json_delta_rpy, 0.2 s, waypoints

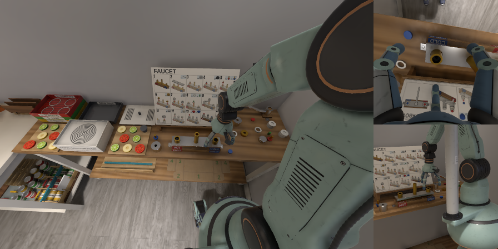R 343 12 111, -1 0 -100, 51 86 0, 134, tips 0 -75 147, 65 37 148, -65 37 148. Base. Camera 43 202 689, 56 -7 -82, -12 -99 0

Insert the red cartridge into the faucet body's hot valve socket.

{"arm": {"position": {"x": -5.0, "y": -19.5, "z": 0.0}, "rotation": {"roll": -0.1, "pitch": 0.0, "yaw": 0.0}, "grip": 0.84, "thumb": {"thumb_x": 0.0, "thumb_y": 8.5, "thumb_z": -1.2}, "index": {"index_x": -8.0, "index_y": -4.7, "index_z": -1.2}, "middle": {"middle_x": 8.0, "middle_y": -4.7, "middle_z": -1.2}}, "base": {"forward": 0.2, "left": -0.1, "turn_left": 0.0}}
